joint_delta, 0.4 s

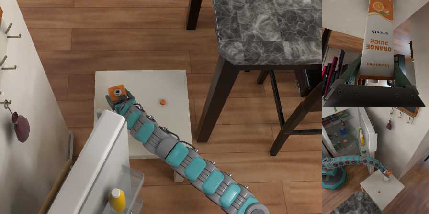R joints 34 21 -21 5 -15 15 40, 955 -134 628, 76 -31 -57, 38 92 0, 72. Torso joints 196. Camera 323 388 2118, 27 -36 -89, -74 -67 5

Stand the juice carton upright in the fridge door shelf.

R508501496494506507493489
